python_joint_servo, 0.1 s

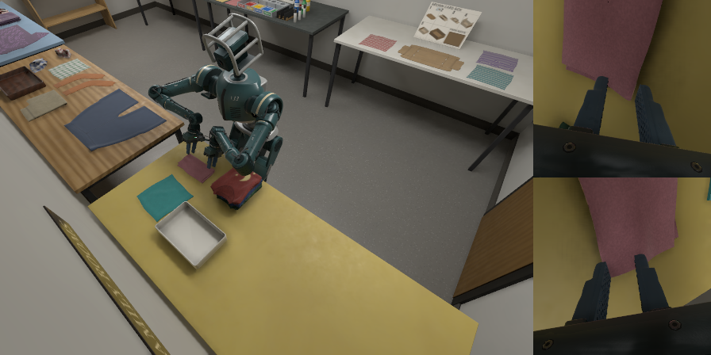R joints 75 48 -104 142 38 -88 10, 336 -151 45, 44 -1 -90, 90 -2 44, 26. L joints 77 19 -103 130 45 -95 25, 332 29 45, 44 0 -90, -90 -3 -44, 30. Torso joints 365. Base. Camera 841 890 1125, -47 -41 -78, -64 76 -2
right.servo_j([1.304, 0.831, -1.814, 2.479, 0.655, -1.534, 0.183])
right.gripper.move(0.026)
left.servo_j([1.337, 0.332, -1.802, 2.260, 0.783, -1.656, 0.431])
left.gripper.move(0.030)
torso.move(0.365)
base.move(0.000, 0.000, 0.000)

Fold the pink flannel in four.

right.servo_j([1.406, 0.870, -1.755, 2.456, 0.914, -1.494, 0.094])
right.gripper.move(0.032)
left.servo_j([1.351, 0.362, -1.690, 2.232, 0.958, -1.653, 0.420])
left.gripper.move(0.033)
